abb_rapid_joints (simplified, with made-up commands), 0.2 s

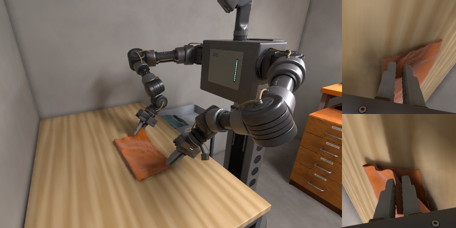R joints 89 24 -124 121 -60 -59 91, 528 -185 830, 67 3 -75, -75 -1 -67, 11. L joints 79 32 -115 126 -35 -63 60, 491 119 831, 64 -27 -72, 75 0 66, 12. Torso joints 715. Base. Camera 805 686 1320, -45 -80 -39, -87 49 0
T_ROB_R: MoveAbsJ [89.1,24.3,-123.6,120.9,-59.9,-59.2,90.8], v10, fine, tool0;
T_ROB_R: g_MoveTo 11.1;
T_ROB_L: MoveAbsJ [79.3,31.8,-115.1,126.0,-35.5,-63.1,60.3], v10, fine, tool0;
T_ROB_L: g_MoveTo 11.8;
Set_torso [715.4];
Set_base [0.0,0.0,0.0];

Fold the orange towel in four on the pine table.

T_ROB_R: MoveAbsJ [89.1,24.5,-123.5,121.5,-59.9,-59.7,91.1], v20, fine, tool0;
T_ROB_R: g_MoveTo 16.9;
T_ROB_L: MoveAbsJ [80.1,30.8,-115.2,126.1,-39.0,-62.9,64.5], v20, fine, tool0;
T_ROB_L: g_MoveTo 17.0;
